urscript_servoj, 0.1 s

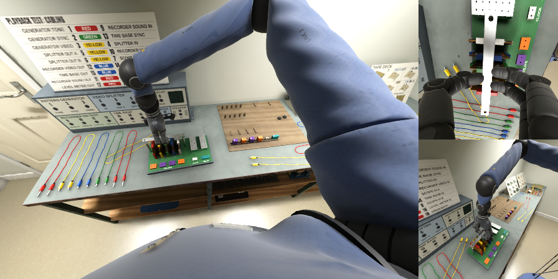R joints 105 3 -109 108 -69 5 10, 620 171 135, 7 1 -100, -100 -7 -7, 12, tips 0 -20 159, 15 15 160, -15 15 161. Torso joints 703. Base. Head -7 52. Camera 132 -11 712, 61 -7 -79, -12 -99 0
servoj([1.8343, 0.0551, -1.9017, 1.8802, -1.2047, 0.0869, 0.1670])
rq_move(234)
set_thumb([0.000, -0.020, 0.159])
set_index([0.015, 0.015, 0.160])
set_middle([-0.015, 0.015, 0.161])
set_torso([0.703])
set_base([0.000, 0.000, 0.0000])
set_head([-0.1218, 0.9034])

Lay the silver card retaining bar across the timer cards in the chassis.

servoj([1.8278, 0.0538, -1.9057, 1.8774, -1.2020, 0.0815, 0.1647])
rq_move(255)
set_thumb([0.000, -0.011, 0.155])
set_index([0.015, 0.009, 0.158])
set_middle([-0.015, 0.009, 0.158])
